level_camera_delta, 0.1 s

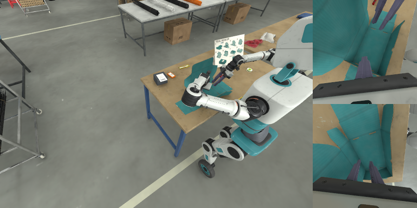R 522 811 898, -43 90 -3, 7 0 -100, 34. L 381 815 806, 23 88 41, 88 -1 -48, 0. Base. Camera 1721, -1 78 63, 100 1 0

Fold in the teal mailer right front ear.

R540496481499489505500 L535508518496500503500 B500500500
